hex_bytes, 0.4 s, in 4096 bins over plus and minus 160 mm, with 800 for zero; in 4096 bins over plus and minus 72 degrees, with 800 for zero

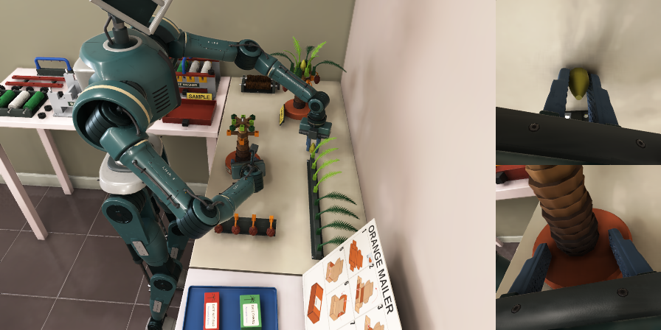R -11 920 1062, -14 40 90, 99 0 16, 70. L 251 947 1169, 1 100 1, 94 -1 -35, 22. Base. Camera 1823, 0 66 75, 100 0 0

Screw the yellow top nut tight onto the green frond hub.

8008008008008008005DE7F47FA731800800800DA7800800800
